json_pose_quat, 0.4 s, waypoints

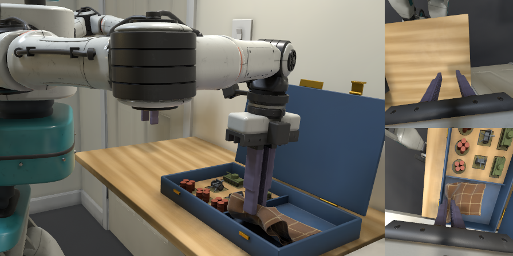R 442 -316 72, -5 -2 -100, 95 30 -6, 11. L 361 270 107, -1 0 -100, -34 94 0, 44. Base. Camera 141 -904 364, 28 93 -23, 96 -28 3
{"right": {"position": [0.442, -0.316, 0.072], "rotation": [0.017, -0.592, -0.806, 0.022], "gripper": 0.011}, "left": {"position": [0.361, 0.270, 0.107], "rotation": [0.003, 0.170, -0.985, 0.002], "gripper": 0.044}, "base": [0.000, 0.000, 0.000]}

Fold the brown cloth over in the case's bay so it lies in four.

{"right": {"position": [0.440, -0.318, 0.133], "rotation": [0.019, -0.592, -0.805, 0.026], "gripper": 0.005}, "left": {"position": [0.361, 0.269, 0.107]}}
